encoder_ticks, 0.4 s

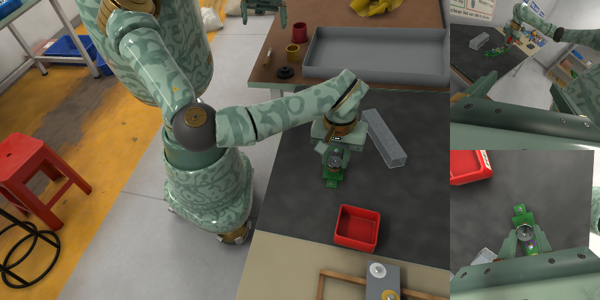R joints 56 53 -56 84 100 -106 165, 499 -379 47, 0 0 -100, -96 28 0, 35. L joints 54 62 -75 132 121 -24 147, 334 48 200, 7 -96 -28, -94 -15 31, 110. Torso joints 346. Base. Camera 398 -884 682, -20 64 -74, 98 10 -18
2681,2649,1408,3009,3189,847,3920,35,2657,2753,1196,3548,3424,1772,3722,110,346,0,0,2048

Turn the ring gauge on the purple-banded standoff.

2679,2649,1410,3005,3191,850,3922,47,2657,2753,1196,3547,3425,1771,3722,110,346,0,0,2048
